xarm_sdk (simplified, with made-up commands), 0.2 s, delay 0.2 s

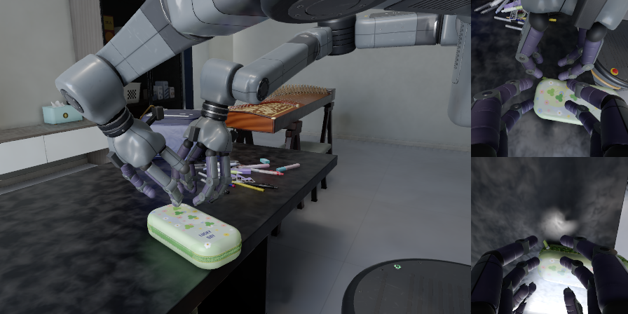R 612 217 71, 19 16 -97, -97 18 -15, 40, tips 22 -30 176, 22 29 176, -22 29 176, -22 -29 176. L 628 292 104, -9 -57 -82, -99 15 1, 60, tips 22 40 176, 22 -40 176, -22 -39 176, -22 40 176. Camera 168 816 356, 48 -84 -26, -87 -49 0
right.set_servo_cartesian([612.3, 217.0, 70.8, -170.9, 11.1, -98.9])
right.set_gripper_position(222)
right.move_thumb(22.5, -29.8, 176.2)
right.move_index(22.1, 29.0, 176.1)
right.move_middle(-22.1, 28.8, 175.8)
right.move_ring(-22.1, -28.8, 175.9)
left.set_servo_cartesian([627.6, 292.3, 103.9, 179.4, -35.1, -98.5])
left.set_gripper_position(338)
left.move_thumb(22.1, 39.7, 176.0)
left.move_index(22.1, -39.7, 176.0)
left.move_middle(-22.1, -39.1, 176.0)
left.move_ring(-22.1, 39.5, 175.6)

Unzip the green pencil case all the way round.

right.set_servo_cartesian([622.2, 215.9, 69.0, -170.0, 10.8, -94.7])
right.move_thumb(22.5, -29.9, 176.2)
right.move_index(22.1, 28.7, 176.0)
right.move_middle(-22.1, 29.1, 175.9)
right.move_ring(-22.1, -28.9, 176.0)
left.set_servo_cartesian([621.0, 293.1, 109.8, 179.9, -37.4, -98.4])
left.set_gripper_position(336)
left.move_thumb(22.1, 39.2, 176.2)
left.move_index(22.1, -39.8, 176.0)
left.move_middle(-22.1, -39.0, 175.9)
left.move_ring(-22.1, 39.8, 176.1)
